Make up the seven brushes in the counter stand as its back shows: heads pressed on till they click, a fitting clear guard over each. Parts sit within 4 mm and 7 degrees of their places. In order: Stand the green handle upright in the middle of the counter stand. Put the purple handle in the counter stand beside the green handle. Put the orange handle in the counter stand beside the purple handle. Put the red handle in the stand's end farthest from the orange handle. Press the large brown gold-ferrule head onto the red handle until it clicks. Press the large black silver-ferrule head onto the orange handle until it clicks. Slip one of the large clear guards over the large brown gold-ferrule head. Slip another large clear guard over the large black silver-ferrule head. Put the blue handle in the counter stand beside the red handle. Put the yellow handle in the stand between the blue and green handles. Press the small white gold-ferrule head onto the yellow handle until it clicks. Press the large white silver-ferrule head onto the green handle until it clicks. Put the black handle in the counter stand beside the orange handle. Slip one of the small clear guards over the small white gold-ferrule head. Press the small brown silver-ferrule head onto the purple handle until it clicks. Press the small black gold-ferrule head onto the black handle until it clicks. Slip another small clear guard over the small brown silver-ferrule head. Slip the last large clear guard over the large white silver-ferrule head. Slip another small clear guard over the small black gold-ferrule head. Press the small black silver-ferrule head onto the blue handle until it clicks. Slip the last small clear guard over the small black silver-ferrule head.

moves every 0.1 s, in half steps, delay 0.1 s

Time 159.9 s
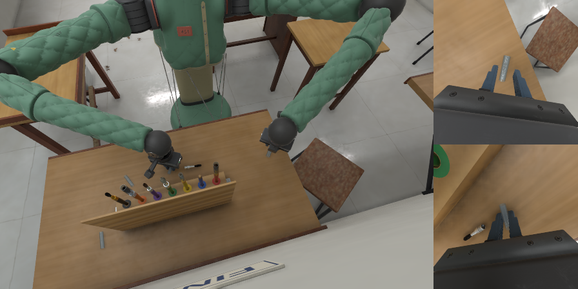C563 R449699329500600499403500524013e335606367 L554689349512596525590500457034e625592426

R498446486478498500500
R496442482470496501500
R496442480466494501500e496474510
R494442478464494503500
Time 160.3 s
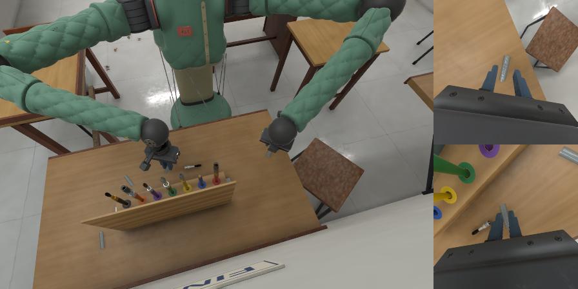C563 R448687325500598479402505520013e331600371 L554689349512596525590500457034e625592426

R496442478462494503500
R496444480462496503500
R494446480462496503500
R494448482464496503500
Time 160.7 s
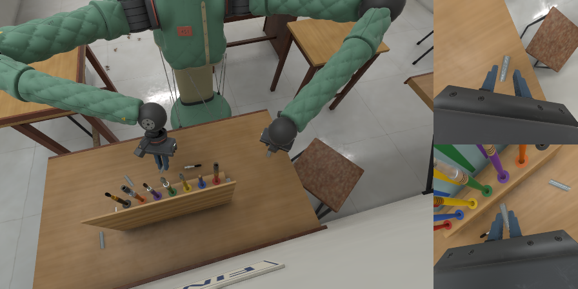C563 R447676320500590456401507516013e329597374 L554689349512596525590500457034e625592426

R494448482464496503500e498486506
R494446482464496505500
R496448484464496505500
R496450484462496505500
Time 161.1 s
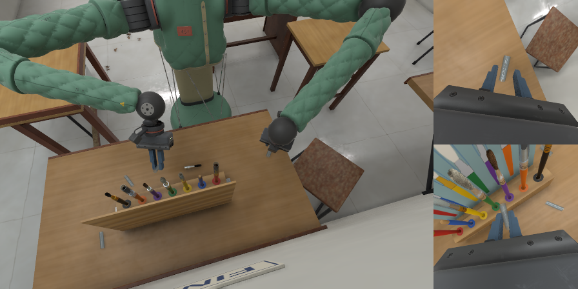C563 R446666316499575434401508510013e326594377 L554689349512596525590500457034e625592426

R494452482462496505500
R494452480462496505500
R496452480462496505500
R496454478462498505500e508498494
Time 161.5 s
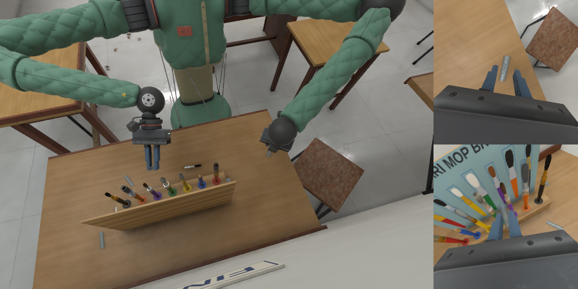C563 R444656312500554416400507505013e324593378 L554689349512596525590500457034e625592426

R496456478464498505500
R496456476462498507500
R494458474462498507500
R496460472462500507500
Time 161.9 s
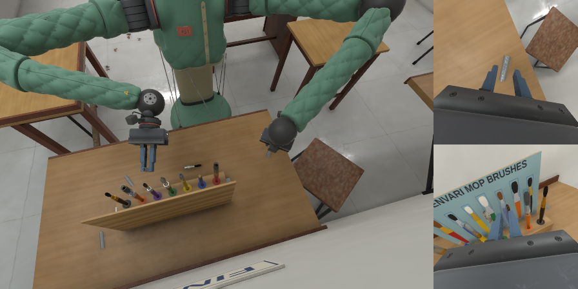C563 R443647306499529404400504502013e324593378 L554689349512596525590500457034e625592426

R495464470464500505500
R497468468466498505500
R497478470474500504500
R498488476484500502500e514524484
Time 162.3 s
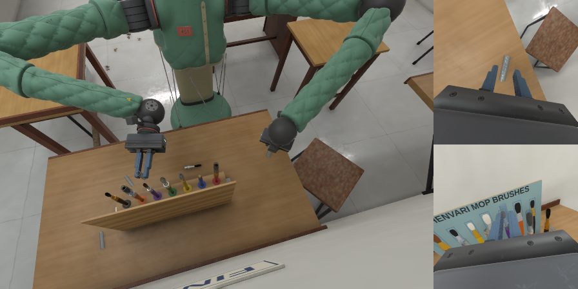C563 R442641299499505400400501501013e325595377 L554689349512596525590500457034e625592426

R500494486e506528488
R500498494498500500500e504526490
Re504514492
hold
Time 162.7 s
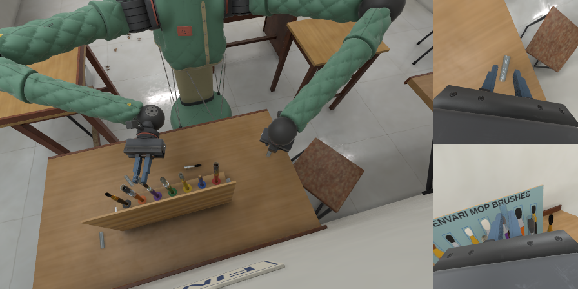C563 R442640296499500400400500501013e325599376 L554689349512596525590500457034e625592426

hold
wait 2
R500500504 L500500502
R502506504 L500506502
R502516502 L502522502e492514484
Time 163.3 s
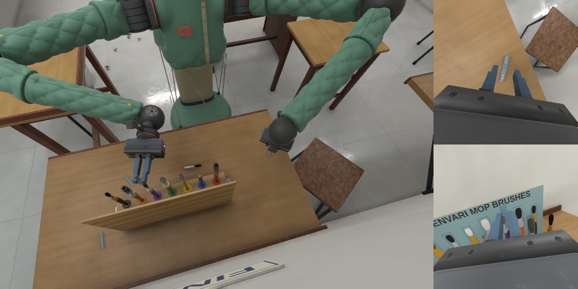C563 R442640296499500400400500501013e325600376 L554689349512596525590500457034e625592426

R502526502 L502536502500498500500
R502536502 L502540502
R502544504 L502534502
R500542504 L502520502
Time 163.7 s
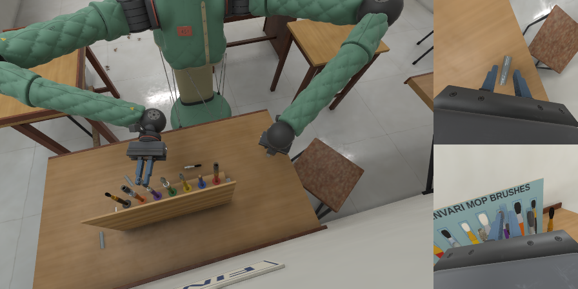C563 R442648296499500400400500501013e326604374 L554697349512596525591500458034e625597424

R500536504 L500506502
R500524502 L500500502
R502510502
hold
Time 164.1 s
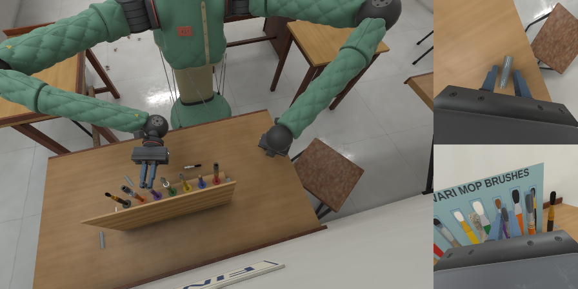C563 R442655296499500400400500501013e327607372 L554699349512596525591500458034e625597424

hold
L502498502500500502482
hold
L500498502500500500500
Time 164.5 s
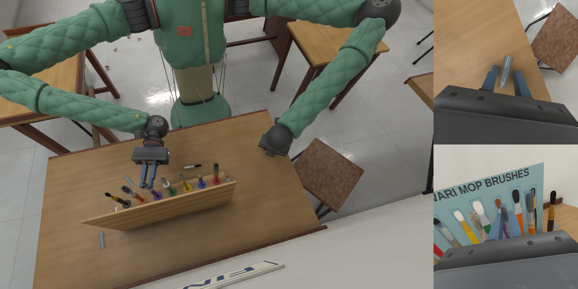C563 R442655296499500400400500501013e327607372 L554699349511596525591500458034e625597424

hold
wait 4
R500496502500500500500
hold
hold
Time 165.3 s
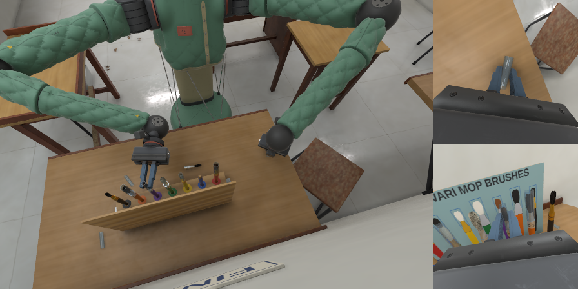C563 R442655296499499400400500501013e327608372 L554699349511596525591500458018e625598424

hold
R502496504500500500516
hold
hold
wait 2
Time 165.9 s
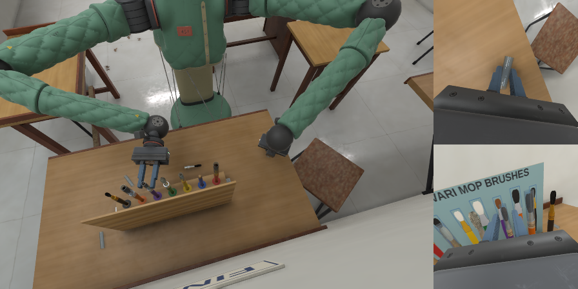C563 R442655296499500400400500501029e327608372 L554699349512596525591500458018e625597424

R500498504 L502496502
R500502506 L500492502
R500502518502500500500 L490480498494498500500
R499500532502500498500 L478464492488496498500
R491500538506500488500 L460448485480492498500e484476490
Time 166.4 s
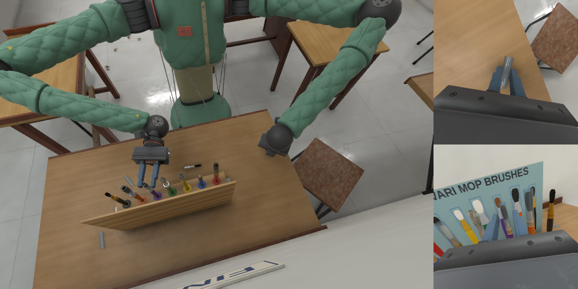C563 R442655297499500400400500501029e327608372 L553697349511596524591500458018e625597424

R481504534512500480500 L442442477472490498500e476466486
R472506526516500474500 L430444473466488499500e472466483
R472508518517500468500 L421444469462488499500e468470479
R472508512517502466500 L419446469462488499500e462468475
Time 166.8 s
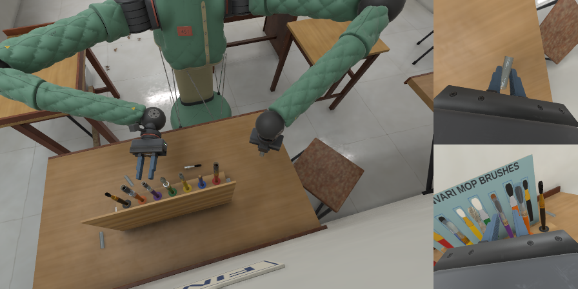C563 R438657304500508400401513501029e321610377 L542686344512599506594491466018e622589424

R472508510517504466500 L417446469462488499500e455466471
R472508508519504468500 L415446469462488501500e449466467
R470506505519506468500 L413444467462488501500e445468465
R470506503519506468500 L413446467462488501500e439470461
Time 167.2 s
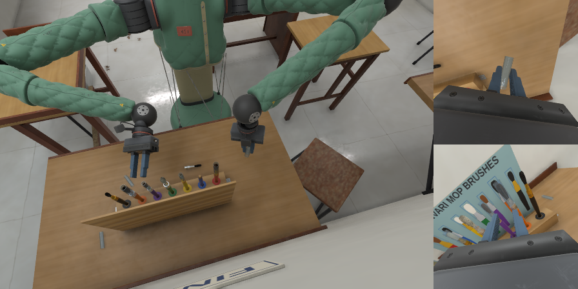C563 R431659306501523403409540508029e310615386 L522674336514596476596481480018e610578418

R470506503517508468500 L413448467464488503500e437472461
R470508501519508468500 L411448466462488503500e431474459
R470508499519510470500 L415450465462488503500e429480459
R470506495519510470500 L413448465462488505500e425482457
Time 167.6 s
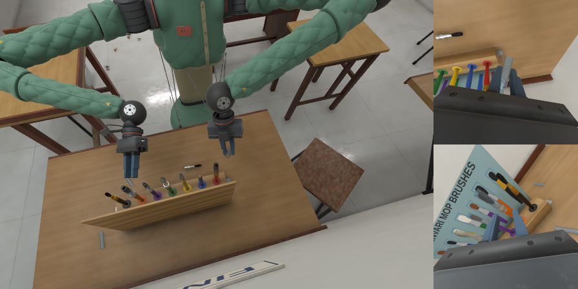C563 R424662306503536407421558520029e304617393 L503663328516586452598479495018e596570410

R470506495519512470500 L417450465462490505500e421486457
R468506493519514470500 L417450463462490505500e417488457
R468508493520514472500 L419452463462490505500
R470506489520514472500 L421452463462490505500
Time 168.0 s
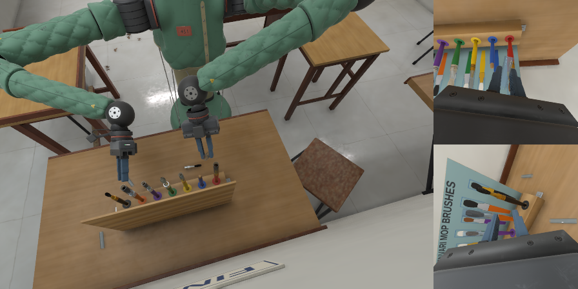C563 R418664304503547412437569535029e300618397 L487654321518573434598482506018e584567405

R470508489520516472500 L425454463462490505500
R472506486520516474500 L429456461462492505500
R470506487520518474500 L435456461462492505500
R470508485520520474500 L437458459462492507500
